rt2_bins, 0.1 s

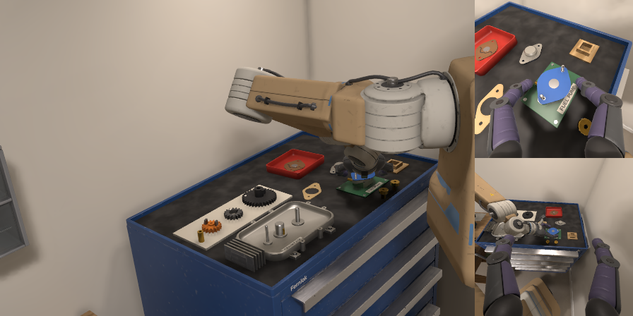R 314 57 324, 57 65 -50, 75 -66 0, 126, tips 0 -74 146, 0 74 147. L 475 249 38, 78 -11 -61, -14 -99 1, 72, tips 0 45 147, 0 -44 147. Base. Camera -777 462 634, 92 6 -39, 3 -99 -10

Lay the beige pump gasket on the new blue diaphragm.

0 128 128 128 128 128 128 0 128 128 128 128 128 128 128 128 133 128 128 128 108 128 128 128 128 128 128 128 128 128
